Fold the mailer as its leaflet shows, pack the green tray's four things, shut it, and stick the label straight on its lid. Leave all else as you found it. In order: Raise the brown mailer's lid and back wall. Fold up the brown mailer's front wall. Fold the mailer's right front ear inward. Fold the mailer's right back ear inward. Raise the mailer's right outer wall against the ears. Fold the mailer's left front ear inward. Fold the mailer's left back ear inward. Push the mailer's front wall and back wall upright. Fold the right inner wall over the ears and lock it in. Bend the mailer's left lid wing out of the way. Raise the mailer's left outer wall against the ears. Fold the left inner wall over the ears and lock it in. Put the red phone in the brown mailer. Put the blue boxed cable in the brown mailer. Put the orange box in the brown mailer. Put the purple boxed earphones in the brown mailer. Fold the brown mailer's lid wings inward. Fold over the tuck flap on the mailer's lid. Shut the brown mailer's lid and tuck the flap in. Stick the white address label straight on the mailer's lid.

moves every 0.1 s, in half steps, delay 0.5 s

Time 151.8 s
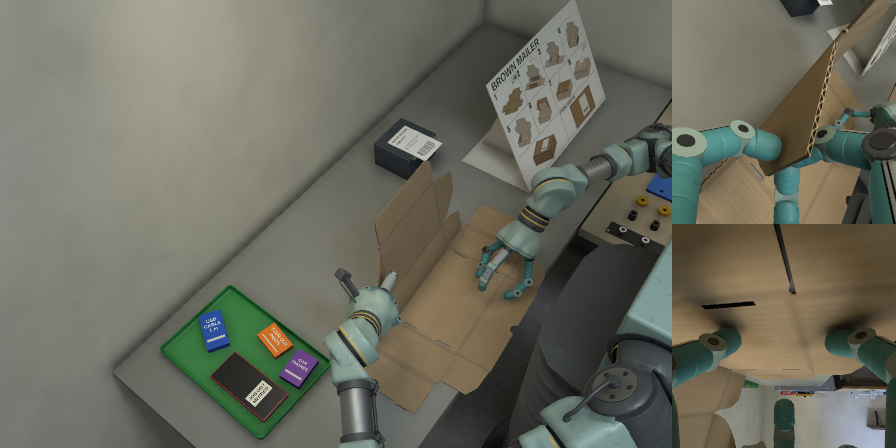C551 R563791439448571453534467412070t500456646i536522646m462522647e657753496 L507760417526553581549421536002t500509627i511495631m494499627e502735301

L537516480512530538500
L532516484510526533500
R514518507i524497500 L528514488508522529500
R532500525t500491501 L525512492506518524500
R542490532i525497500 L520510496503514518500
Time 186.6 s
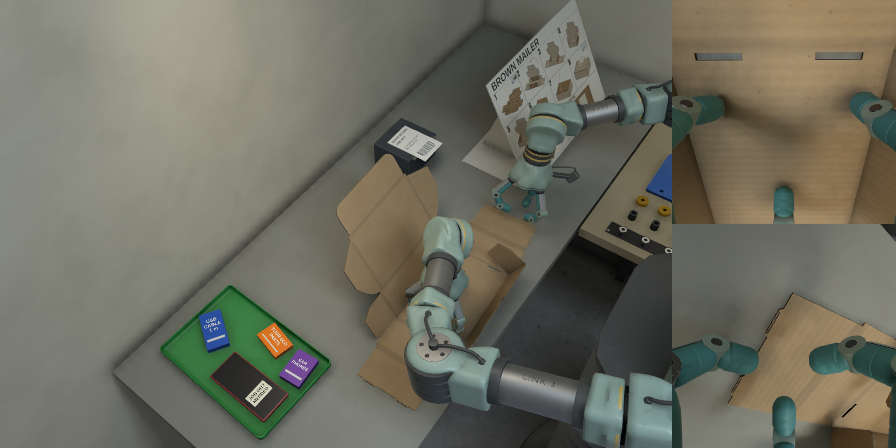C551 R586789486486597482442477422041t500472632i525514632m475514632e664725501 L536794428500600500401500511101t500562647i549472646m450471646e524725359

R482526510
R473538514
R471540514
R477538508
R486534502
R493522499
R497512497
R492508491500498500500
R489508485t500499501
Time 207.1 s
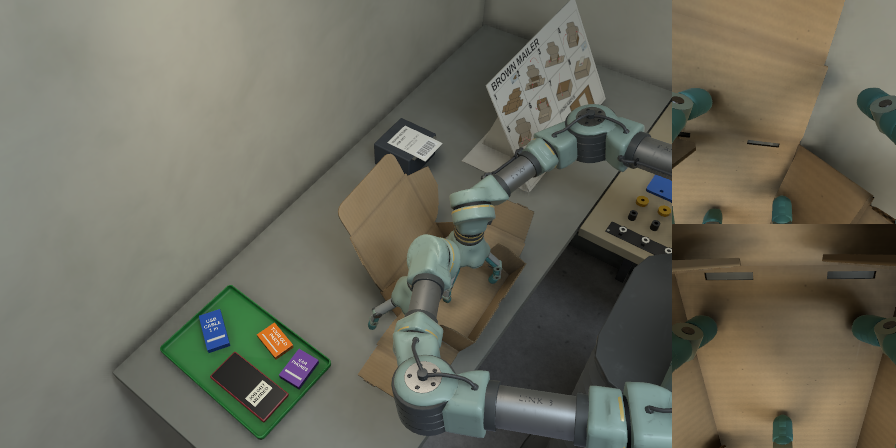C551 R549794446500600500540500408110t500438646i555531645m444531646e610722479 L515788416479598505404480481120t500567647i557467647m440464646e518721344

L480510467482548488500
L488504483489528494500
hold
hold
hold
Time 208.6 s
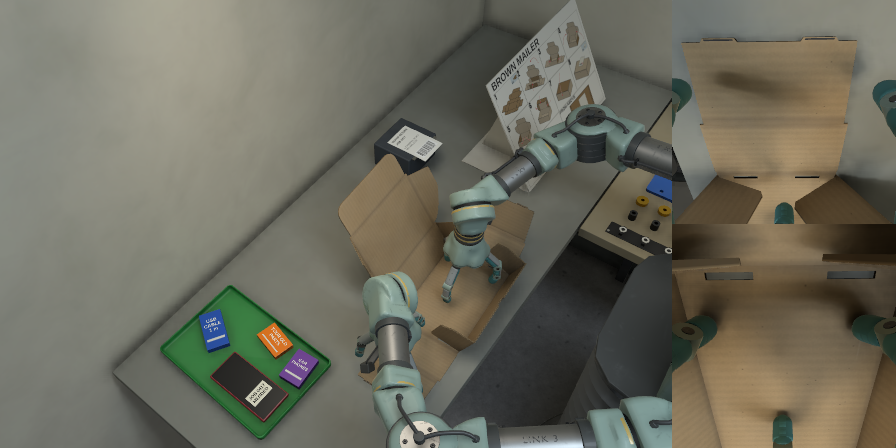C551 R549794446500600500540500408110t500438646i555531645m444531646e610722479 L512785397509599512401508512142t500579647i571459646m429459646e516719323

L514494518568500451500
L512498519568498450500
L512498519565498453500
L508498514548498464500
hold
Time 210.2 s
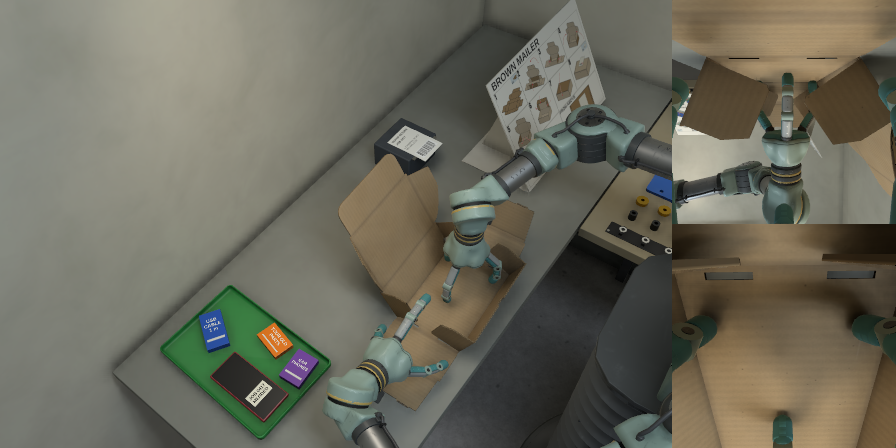C551 R549794446500600500540500408110t500438646i555531645m444531646e610722479 L520778405555537575419546536142t500582647i572459647m429459646e527747303

Lm499499498
hold
L518508527
L548526571500502500500
L565536596
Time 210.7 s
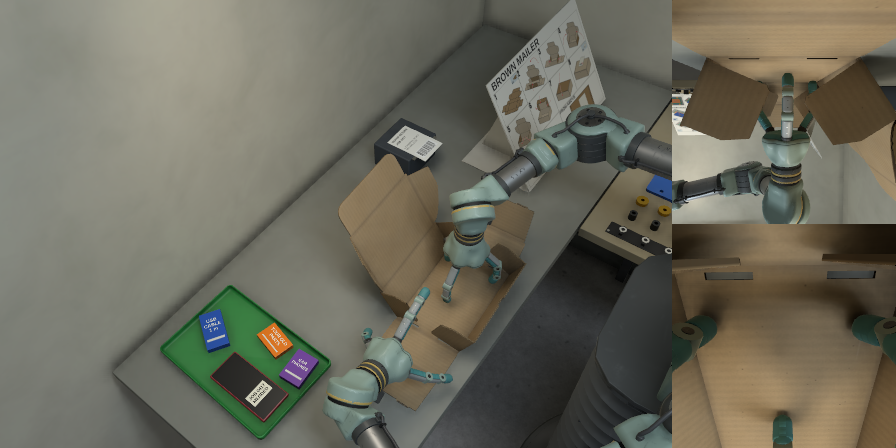C551 R549794446500600500540500408110t500438646i555531645m444531646e610722479 L520779405555537575419546536142t500608628i593446630m406446630e527747303

L562532589
L542518563
L527506538
L518500523
L513498514
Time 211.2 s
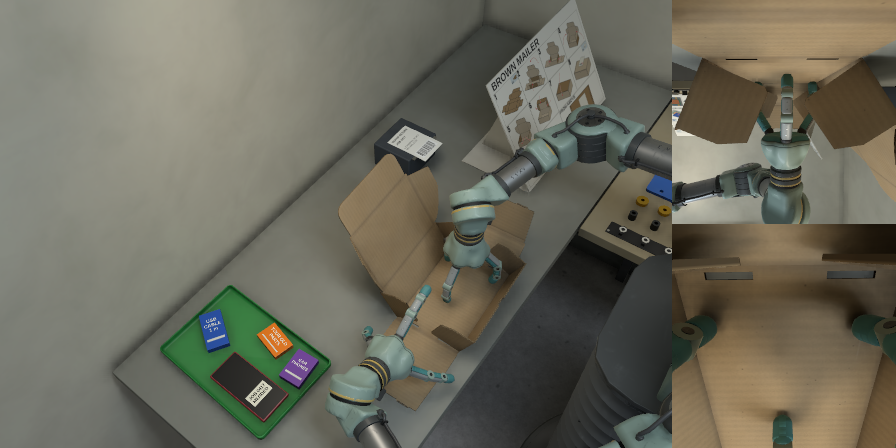C551 R549794446500600500540500408110t500438646i555531645m444531646e610722479 L522780408555537575419546536142t500608627i596445628m406445629e527748305

hold
L502500504
L499498498t500498501i498501501m501501501
L498498496t500495504i493504506m507504506
L498498494t500494506i495503504m505503504
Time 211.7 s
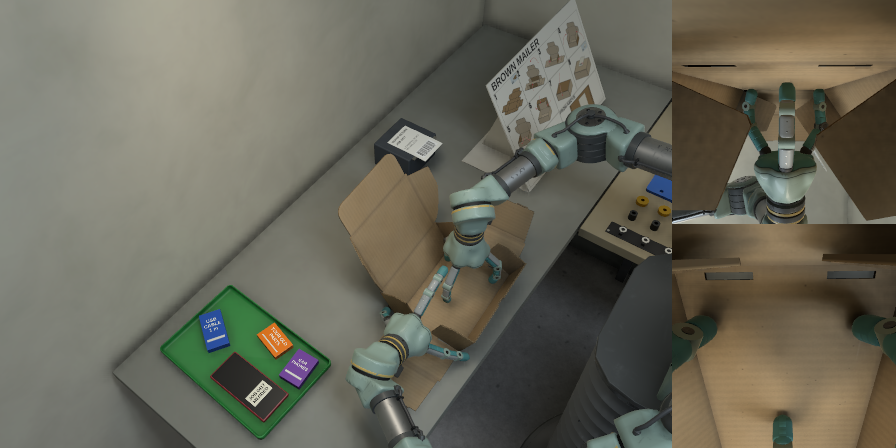C551 R549794446500600500540500408110t500438646i555531645m444531646e610722479 L530784421555537575419546537142t500608627i596445628m406445629e528753314

L498498494t500494506i501500500m504502503
L501498497t500501499i501499499m503502501
L505498502m503502501
Lt500502498i501499499m503502502
Lm504502503
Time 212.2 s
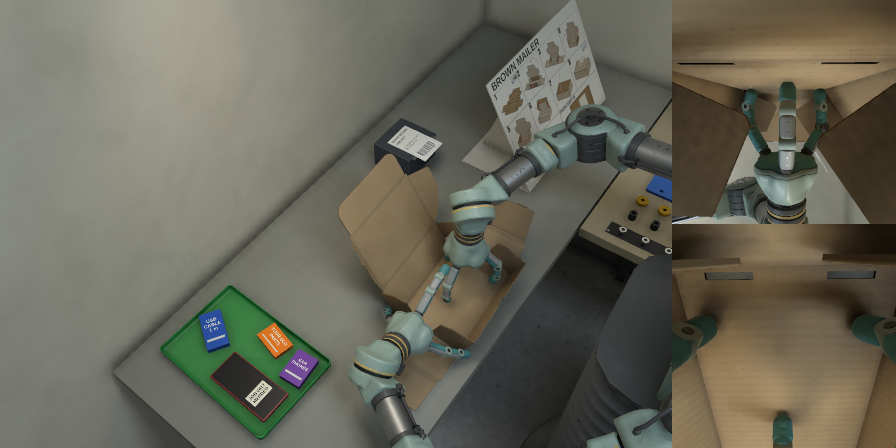C551 R549794446500600500540500408110t500438646i555531645m444531646e610722479 L531784421555537575419546537142t500607628i593446630m407446631e528753314

Lt500498502i498501502m503501502
Lt500492505i491506508m509505506
Lt500487508i484509512m516509508
Lt500486508i483510511m518511508
Lt500487507i484510510m515509506
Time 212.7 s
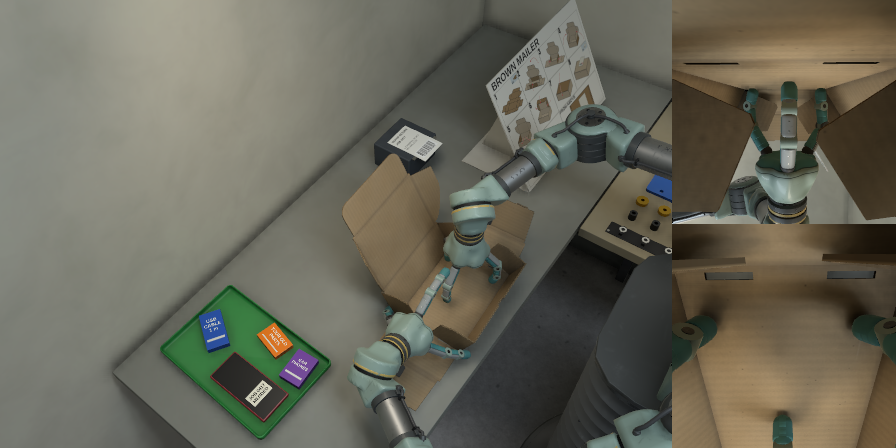C551 R549794446500600500540500408110t500438646i555531645m444531646e610722479 L531784421555537575419546537142t500606630i593446630m414450635e528753314

L504498505t500484509i480513510m515509506
Lt500483510i479513510m514508506
Lt500484509i480513510m511506505
Lt500485508i480513510m508505503
Lt500486506i481513509
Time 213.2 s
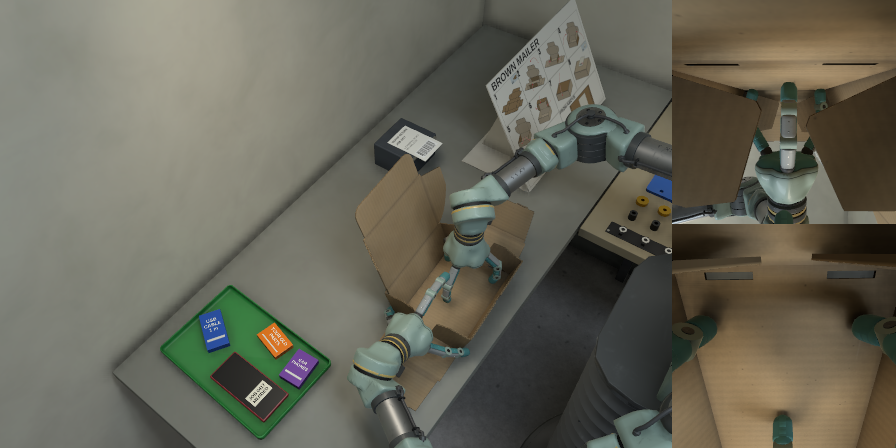C551 R549794446500600500540500408110t500438646i555531645m444531646e610722479 L531784420555538575419546536142t500599634i588449635m429459643e528753313

Lt500490505i485512509m498499500
Lt500493503i489510507m491495498
Lt500495503i492509506m487492497
Lt500497502i493507505m487492496
R509528501 Lt500497501i494506504m489493496
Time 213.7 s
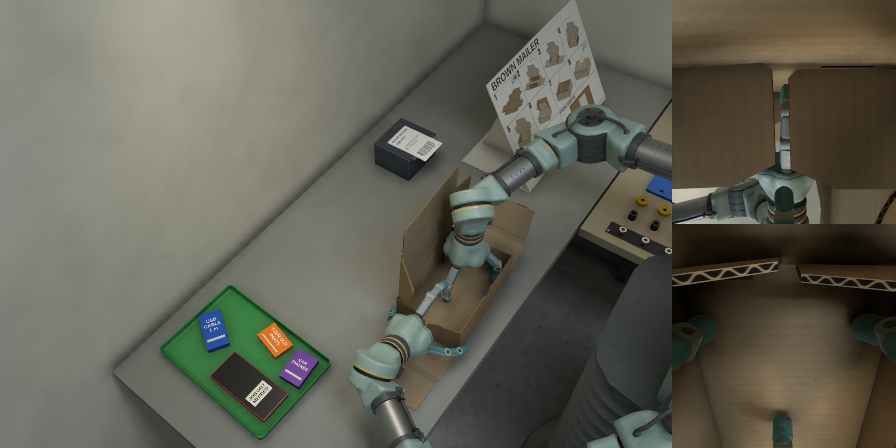C551 R549794446500600500540500408110t500437646i555531645m445531646e610722479 L530784420554538575419546536142t500592640i581451638m446469651e528753313

R510514502 Lt500497502i495505504m492495497
R510500504 Lt500497502i495504504m494497498
R511484506 Li496503503m496498498
R514464507t500499500
R517428510501500502500 Lt500498501m498499499
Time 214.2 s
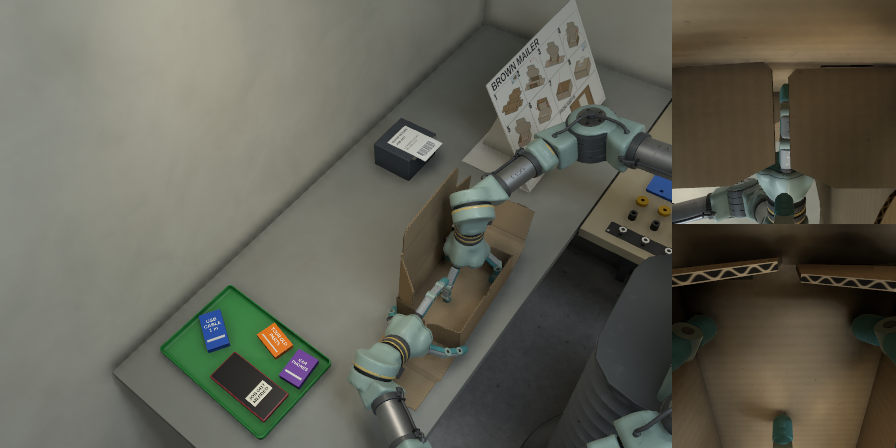C551 R549794446500600500540500408110t500437646i555531645m444531646e610722479 L530784420554538575418546536142t500594639i583451638m437463649e528753313

R521396515501502502500t500499500i501501500m500501500 Lm498499499
R529380518501512502500t500499500 Li497503503
R535380520500526500500t500496500i504502500m497502500 Lt500495502i493506505m504502502
R540392522492546501500i503502500 Lt500491504i487510508m511506505
R542406528484564503500 Lt500487506i480514510m519511507
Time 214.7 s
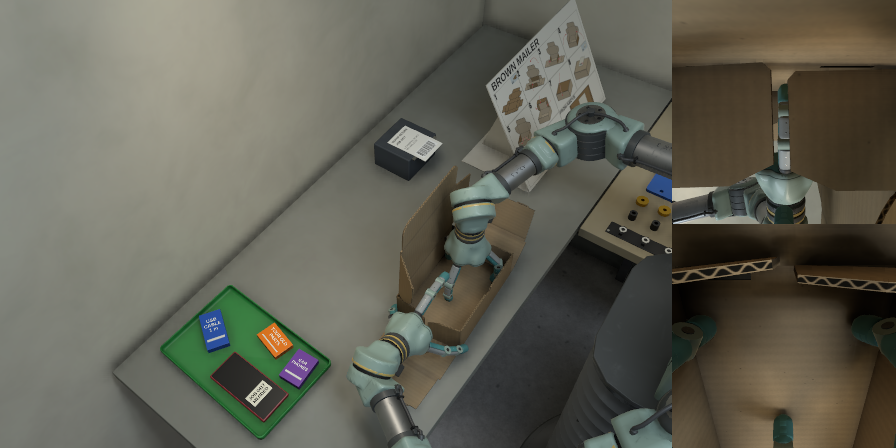C551 R550793447501600500540499408110t500437647i555531646m445531647e611721480 L530784421555538574419546536142t500594640i584450637m428458645e528753313

R545420533478576505500 Lt500489505i483513508m514508504
R547430539476580506500 Lt500492504i489511506m504502501
R549436544475580508500 Lt500495502i495510504m494497498
R552442550473580507500 Lt499496502i498509503m490494497
R553448558467570510500 Lt499496502i500508503m490495497
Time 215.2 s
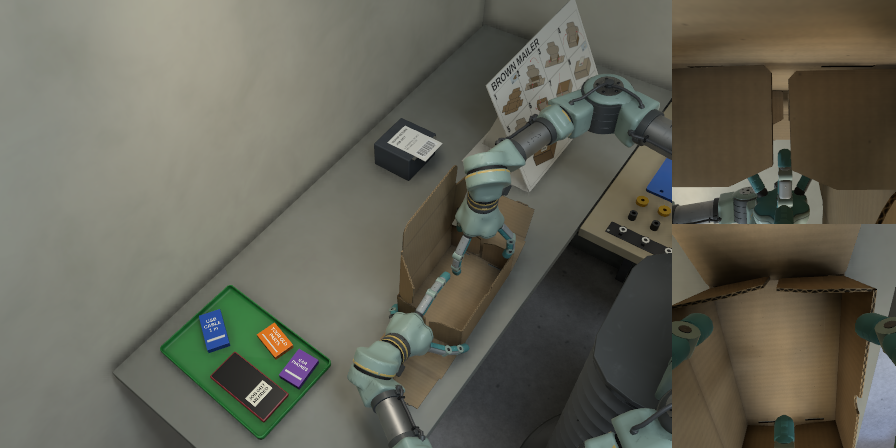C551 R555772451499600499530500404116t500434647i557533647m443533647e617708486 L531784421555537575419546537142t500593640i582451638m430459646e528753313

R555454568459560511500 Lt499496502i500506502m492496497
R558468575453550513500 Lt500497502i499504502m494497498
R560484581451544517500t500497500i503501500m497501500 Li498503502m496497498
R559514582448530522500i503502500 Li498503501m497498498
R554540577449516528500m497501500 Lt500497501i498502501
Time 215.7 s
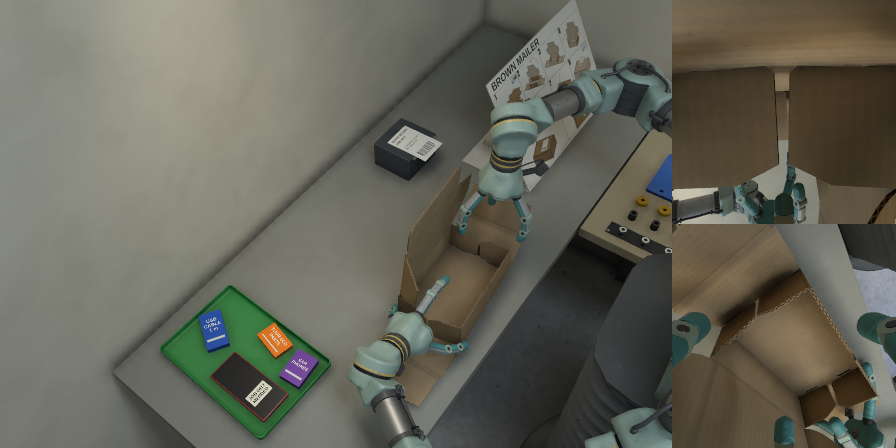C551 R563758458491599486478484404117t500433647i558533647m442534647e633708495 L531784421555537575419546537142t500594639i579451640m437464649e528753313

R540570559449506535500 Lm498499499
R522588536450502536500
R496596500454502535500
R473592468461502532500t500501500i499499500m501500500 Lt500495503i493505504m504502502
R451574436468500527500 Lt500491505i487509507m512507505
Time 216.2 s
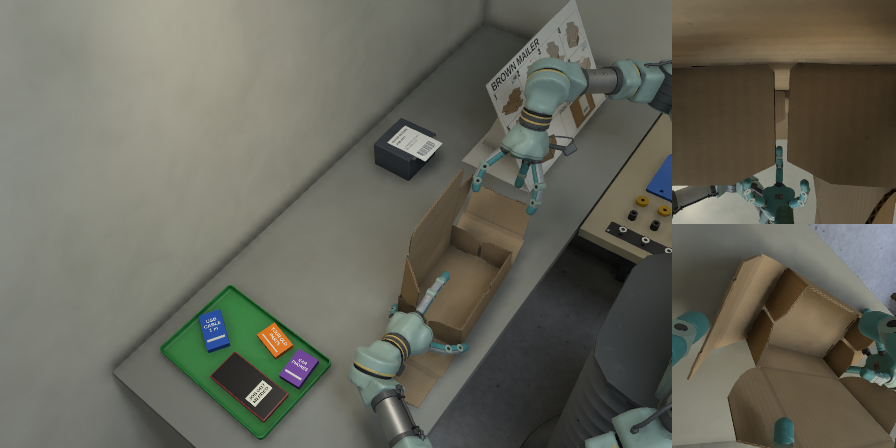C551 R574753472473589463450454427121t500431647i560534647m441534647e658716502 L531784421555537575419546537142t500595639i583452639m428458646e528753313

R441556423476500519500 Lt500486506i480513509m520512506
R454532437484500513500 Li483514509
R473514462 Lt500491504i489512507m506503501
Lt499494503i494512506m495497499
Lt499497502i497510504m489494497
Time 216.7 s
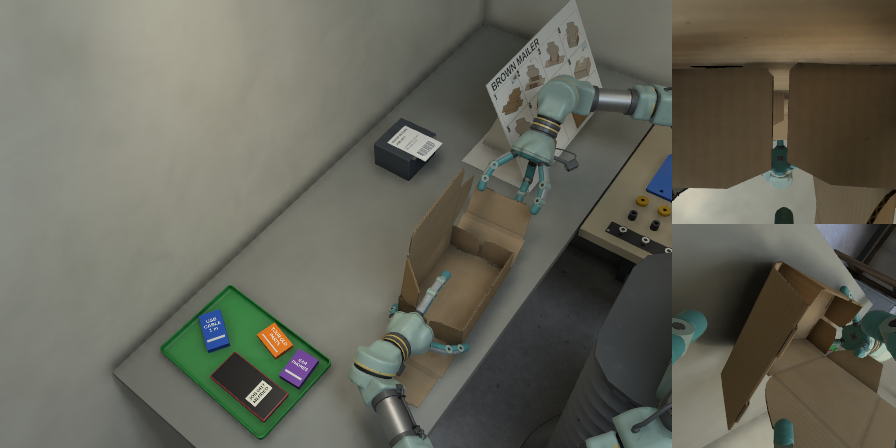C551 R576768477454563438462423449123t500430647i560535647m439535647e672734499 L531784421555537575419546537142t500594639i583451638m427458645e528753313

Lt499497501i498509503m489494497
R501498497 Lt499497502i498506503m491495497
Lt500497502i498504502m493496498
Lt500497502i498503502m495497498
R503498497 Lt500497501i498503501m496497498
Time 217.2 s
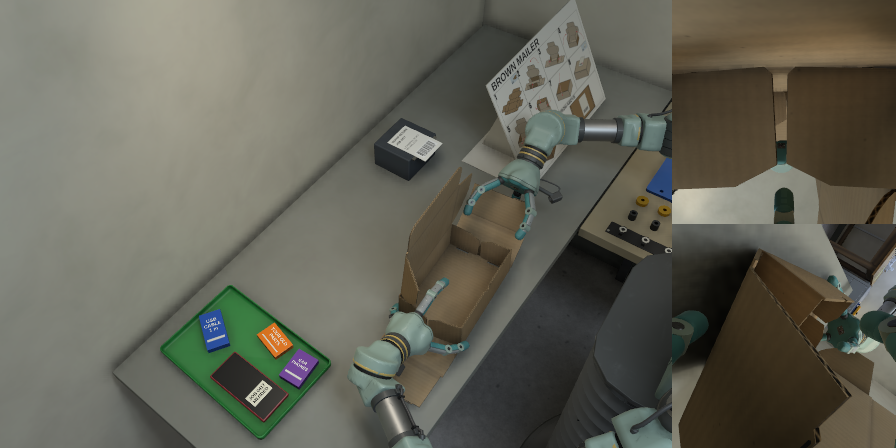C551 R568775467449551431470414458122t500431647i560534647m440535647e668744495 L531784421555537574419546537142t500592640i579450639m443467650e528753313

hold
Li498502501m498499499
Lt500497502i497504503m501500500
Lt500494503i492506505m506504502
Lt500489505i486510508m513508505
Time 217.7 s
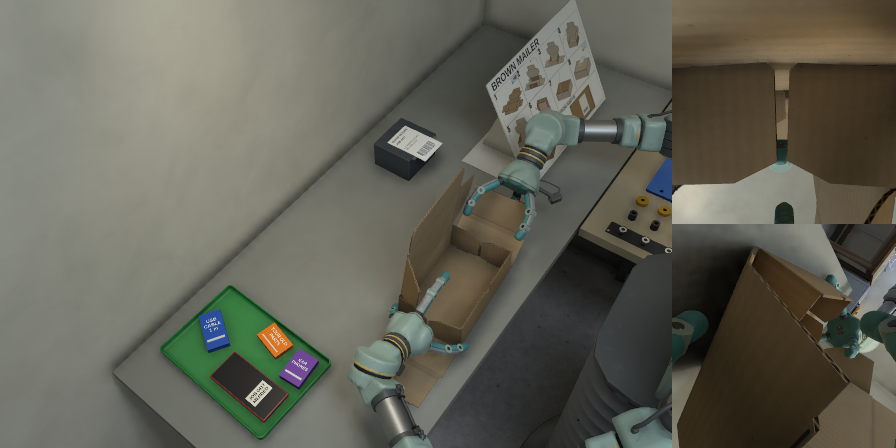C551 R568775467449551431470414458122t500431647i560534647m440535647e668744495 L531784421555537575419546537142t500595639i582452639m430460647e528753313

Lt500489505i485511508m514508505
R501490497496500502500t500495500i504503500m496502500 Lt500494503i491509505m503502501
R500476496490500507500 Lt500496502i495508504m496497499
R501460491481504512500t500492500i507504500m493504500 Lt499497502i498507503m492495497
R501448487472508521500t500494500i506503500m494503500 Lt500497501i499506502m492496497
